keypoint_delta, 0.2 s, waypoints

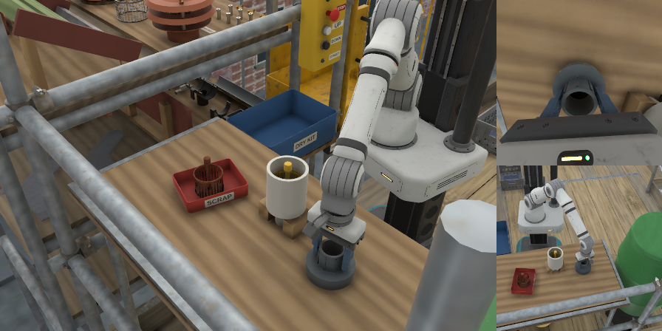R 169 801 713, 0 100 2, -79 -1 62, 61. Camera 866, -1 61 79, 100 1 0

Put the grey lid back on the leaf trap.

R500499501492501504509501492
